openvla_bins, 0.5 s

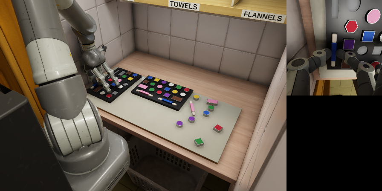R -231 -71 1063, 6 79 61, 80 32 -50, 9, tips 0 -19 176, 30 114 165, 0 14 179, -30 114 166. Camera 647, -4 -78 -63

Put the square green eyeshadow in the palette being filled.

129 120 120 128 129 128 37 128 121 128 128 132 125 128 136 128 128 132 126
